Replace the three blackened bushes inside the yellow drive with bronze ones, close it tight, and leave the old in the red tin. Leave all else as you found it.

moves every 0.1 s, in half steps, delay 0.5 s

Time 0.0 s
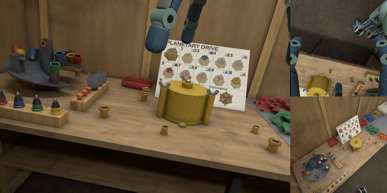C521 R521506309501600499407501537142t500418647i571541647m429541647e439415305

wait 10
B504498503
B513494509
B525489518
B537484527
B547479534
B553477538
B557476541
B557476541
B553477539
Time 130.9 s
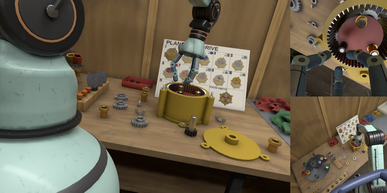C521 R543550430483597481597513480036t500475647i523513647m477513647e502444390

R501544498500496500500
R500546500t500505500i495497500m505497500
R500534500
R500520500t500505500i495497500m505497500
Rt500505500i495497500m505497500
Rt500505500i495497500m505497500
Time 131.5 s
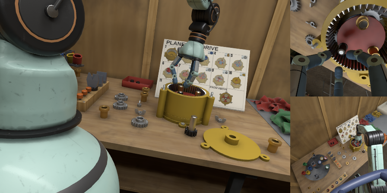C521 R543553429483597480597513482036t500475647i523513647m477513647e503446391

Rt500505500i495497500m505497500
Rt500506500i495497500m506497500
Rt500502499i497498498m503498498
Rt500505497i493496496m507496496
Rt500508495i489494493m511493493
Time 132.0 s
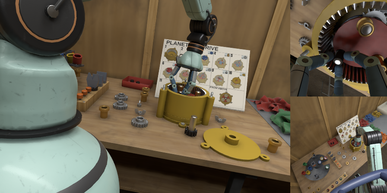C521 R543561429483596480598513483023t500481647i517510647m483510647e505449393

hold
hold
Ri491494495
R500492500
R500480500
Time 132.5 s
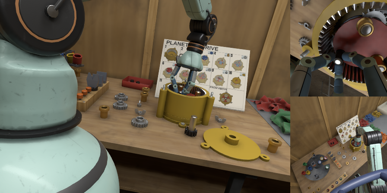C521 R543561429483597480598513483016t500484647i514508647m486508647e505449393

R500464500
R500452500
R497452510500492500500
R491458522500482500500
R480472546498464499500
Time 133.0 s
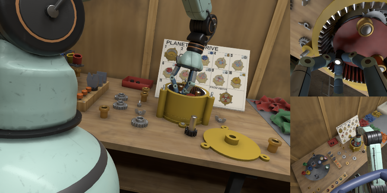C521 R543561429483597480598513483015t500484646i513508646m487507647e505449393

R468486574500442500500
R458496598500424500500t500505498i494496497m507496497
R452498613500414500500t500506497i493496496m507496496
R449496618500408500500t500507497i492495496m508495496
R448496620502404501500i491495496m509495495
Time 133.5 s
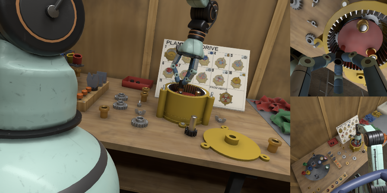C521 R542550432485597479599513489015t500484646i514508646m487507647e501445391

R448496622502404501500t500508497i490494495m510494495
R449498618502406501500
R449502615502404501500
R451510610503404499500
R457532599503408499500
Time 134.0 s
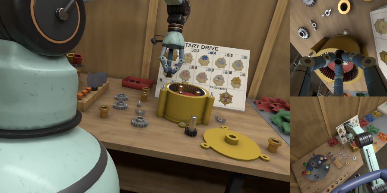C521 R532547457502596474582513555015t500484646i514508646m487508647e492453404

R464560585502410501500
R473574569502418501500
R478574554504428502500
R485558537504448502500
R492540523503466499500
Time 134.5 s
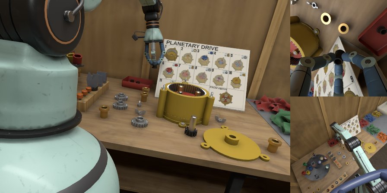C521 R518547489522596485508514599015t500484647i514508647m487508647e481469417

R498520512503482499500
R500508504502492501500t500505498i493496497m507496497
hold
hold
hold
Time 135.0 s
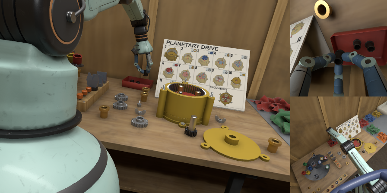C521 R510564507525597502442513581015t500484647i514508647m487508647e477483423

hold
R500510500
R499518502
R499530502
R502538501
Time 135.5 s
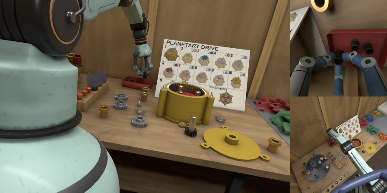C521 R510566509525597505436513576015t500484647i514508647m487508647e477484424

R500544500
R500540500
R500532500
R500524500t500504498i495497497m505497497
R500512500t500501499i498499499m502499499
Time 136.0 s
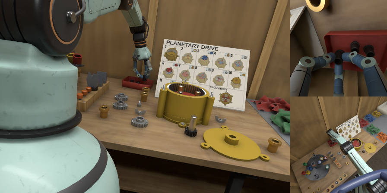C521 R510571509525597505436513576015t500484647i514508647m487508647e477487424

Rt500499500i501501500m499501500
R500502500t500497500i503502500m497502500
Rt500495500i505503500m496503500
Rt500494500i506503500m494503500
Rt500496500i504502500m496502500
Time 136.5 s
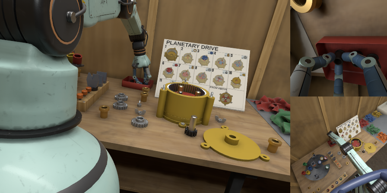C521 R510580509525597505436513576016t500484647i514508647m486508647e477493425

Ri501501500
hold
hold
R500488500
R498472499
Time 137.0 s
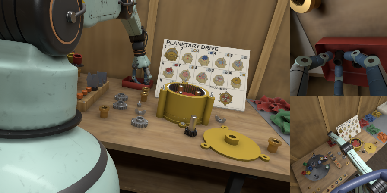C521 R510580509525597505436513576028t500478647i519511647m481511647e477493425

R495452497
R484436496
R456434486499502502500
R424440476498502504500i501500500
R403444469498502504500
R398446467498504504500t500499500m499500500
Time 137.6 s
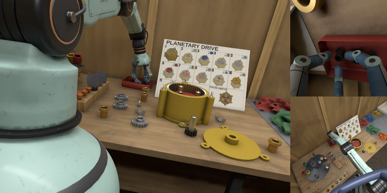C521 R510576509525597506436512576030t500477647i519511647m480512647e477491425

R396444466497504505500
R398446467t500499500i501501500
R396446466497502505500
R396446466497504505500t500499500m499501500
R395446468497504505500
